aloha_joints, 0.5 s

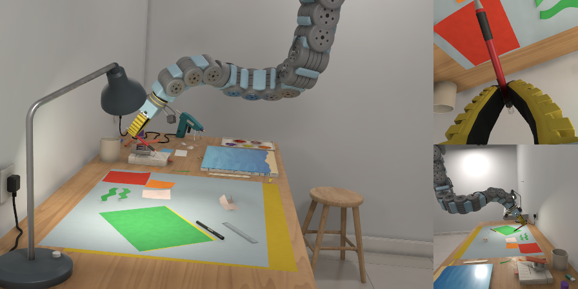R joints -56 3 32 28 43 -29 48, 588 333 173, 50 23 -83, -42 91 0, 7. Torso joints 348. Base. Camera -758 1704 555, 57 -79 -21, -80 -60 8
[-0.979, 0.055, 0.554, 0.485, 0.743, -0.499, 0.839, 0.08, 0.348, 0.000, 0.000, 0.000]

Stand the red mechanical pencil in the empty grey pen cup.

[-0.919, 0.058, 0.500, 0.481, 0.591, -0.488, 0.783, 0.08, 0.348, 0.000, 0.000, 0.000]
